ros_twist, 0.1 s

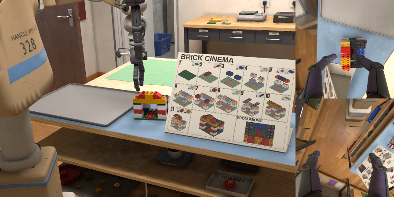R 375 -163 410, 0 0 -100, 0 100 0, 126, tips 0 -74 146, 0 74 147. L 383 352 141, 1 -1 -100, 26 97 -1, 41, tips 0 28 145, 0 -29 146. Base. Camera 362 -989 594, 3 93 -36, 100 -6 -5

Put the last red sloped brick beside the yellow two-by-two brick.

right_twist: {linear: {x: 0.000, y: 0.000, z: 0.000}, angular: {x: 0.00, y: 0.00, z: 0.00}}
right_gripper: {position: 0.126}
right_thumb: {thumb_x: 0.000, thumb_y: 0.000, thumb_z: 0.000}
right_index: {index_x: 0.000, index_y: 0.000, index_z: 0.000}
left_twist: {linear: {x: -0.183, y: -0.038, z: 0.081}, angular: {x: 0.00, y: 0.00, z: 0.00}}
left_gripper: {position: 0.058}
left_thumb: {thumb_x: 0.000, thumb_y: 0.029, thumb_z: 0.000}
left_index: {index_x: 0.000, index_y: -0.030, index_z: -0.002}
cmd_vel: {linear: {x: 0.000, y: 0.000}, angular: {z: 0.00}}
